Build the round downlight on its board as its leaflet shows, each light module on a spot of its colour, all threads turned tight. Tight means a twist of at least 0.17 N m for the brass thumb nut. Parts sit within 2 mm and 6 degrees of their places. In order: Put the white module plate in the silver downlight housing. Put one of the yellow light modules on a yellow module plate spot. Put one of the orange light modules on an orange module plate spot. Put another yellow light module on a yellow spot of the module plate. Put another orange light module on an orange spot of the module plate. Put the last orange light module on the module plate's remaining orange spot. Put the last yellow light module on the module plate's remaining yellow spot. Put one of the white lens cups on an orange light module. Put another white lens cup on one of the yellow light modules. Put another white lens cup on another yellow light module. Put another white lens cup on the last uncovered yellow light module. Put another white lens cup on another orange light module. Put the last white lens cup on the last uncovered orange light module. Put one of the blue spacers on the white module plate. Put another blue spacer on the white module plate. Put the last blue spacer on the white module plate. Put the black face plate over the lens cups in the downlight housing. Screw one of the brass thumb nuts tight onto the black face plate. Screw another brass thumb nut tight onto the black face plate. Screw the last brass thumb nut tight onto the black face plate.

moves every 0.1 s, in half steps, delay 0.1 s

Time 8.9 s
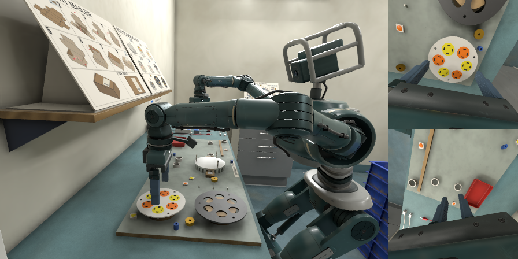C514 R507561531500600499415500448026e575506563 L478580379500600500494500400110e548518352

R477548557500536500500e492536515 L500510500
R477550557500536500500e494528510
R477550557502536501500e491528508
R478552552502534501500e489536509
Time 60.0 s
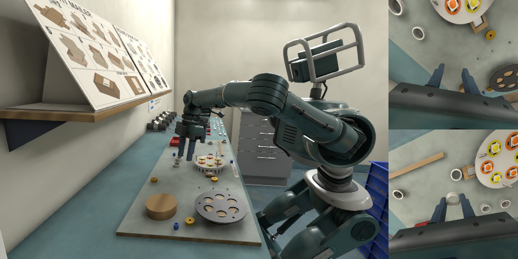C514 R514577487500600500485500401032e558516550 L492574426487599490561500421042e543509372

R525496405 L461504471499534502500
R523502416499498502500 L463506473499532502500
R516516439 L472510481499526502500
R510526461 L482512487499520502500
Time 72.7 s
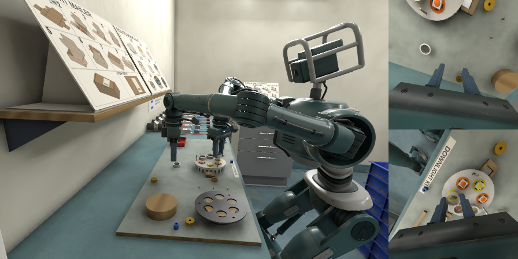C514 R529584459500600500432500427031e549511529 L482577432500600500511500401042e536520381

hold
hold
R502506501
R502512501
R499512502
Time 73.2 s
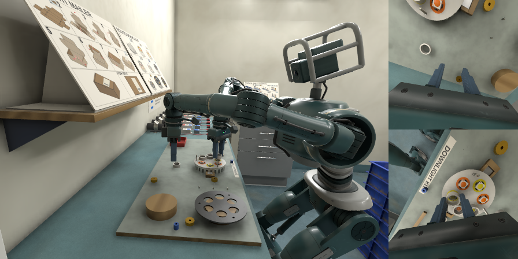C514 R529585459500600500432500427031e549511529 L482577432500600500511500401042e536520380

R499510502
R500508500
R500506500
R500504500
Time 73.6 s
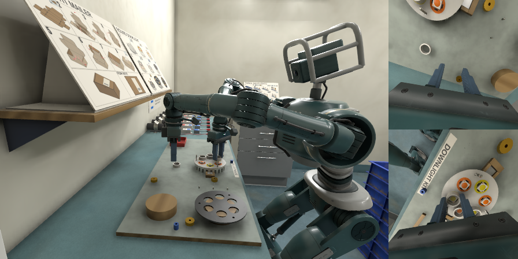C514 R529588459500600500432500427031e548513529 L482577432500600500511500401042e536520380

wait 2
R500500500
R500498500500500500510
R500498500500500500508
hold
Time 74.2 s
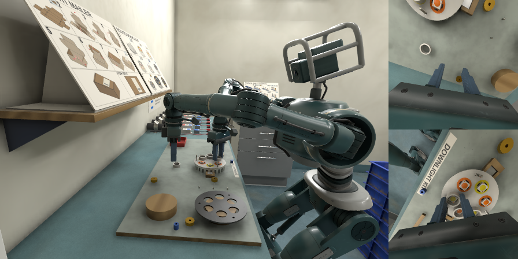C514 R529588459500600500432500427039e548513529 L482577432500600500511500401042e536520381

hold
R500498500
R500484500
R500466500
R500454503
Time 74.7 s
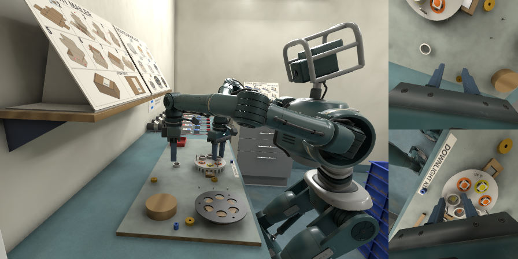C514 R529586459500600500432500427039e548512529 L482577432500600500511500401042e536520381

R502452510500498500500e515474510 L500500503
R508466531500492500500 L501502520
R515482559500486500503 L501504541
R518494582500484500500 L501508565
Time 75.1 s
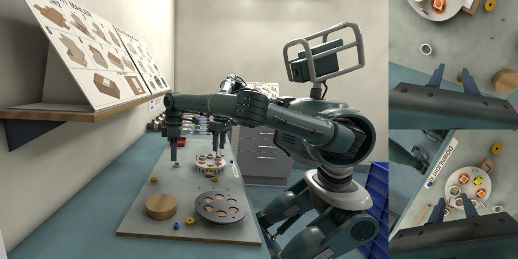C514 R530577462500600500434500425039e552508533 L482577434500600500511500401042e536520382

R522498596501480498500 L505514579
R525502602501478498500e554516590 L505526576
R524504603500478500500e563520589 L504534562
R524506603500478500500e568528586 L503534540
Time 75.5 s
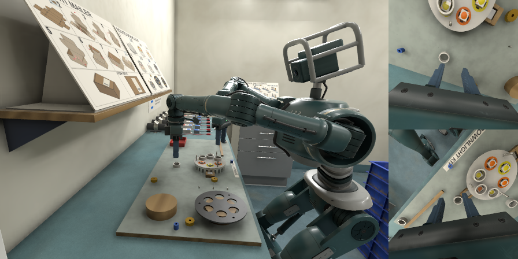C514 R534576482500600500446500416042e561510552 L483580449500600500511500401042e534523395

R525506605501478498500e573532580 L500530518
R525508605501478498500e579538574 L499520504
R524510603501476498500e582542567 L500510500502500501500
R524512603501476498500
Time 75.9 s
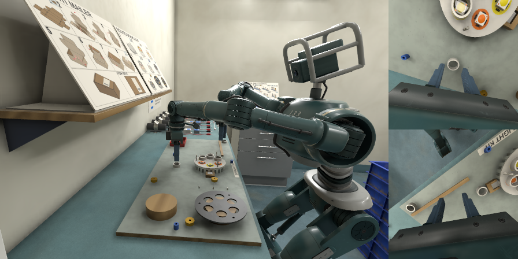C514 R539578505500600499461499408042e577518570 L483586455500600500511500401042e534526400

R524512603501478498500
R524514600501480498500
R522518596503480500500
R520520584502480501500 L500500500
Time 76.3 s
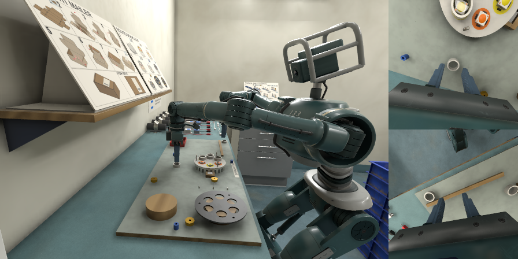C514 R544580527500600499477499403042e597529581 L483587455500600500511500401042e534526399

R516520567500484500500
R510522549501488498500
R506522529501492498500
R502514513
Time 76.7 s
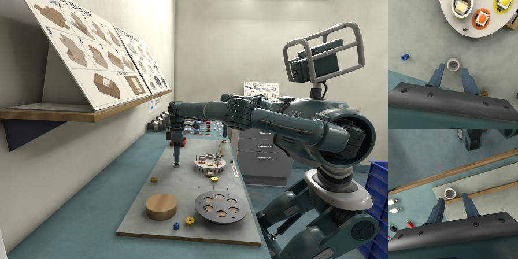C514 R548585542500600499489499401042e610537585 L483587455500600500511500401042e534526399

R500508503
hold
hold
hold
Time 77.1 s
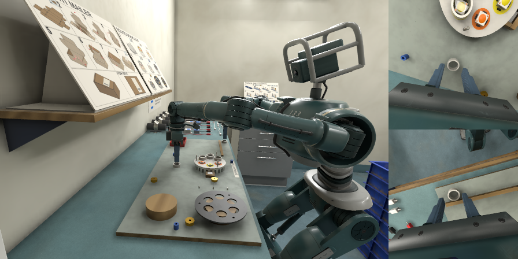C514 R548587544500600500491500400042e611539585 L483587455500600500511500401042e534526399

L500518500
L500534500
L500532500
L500520500
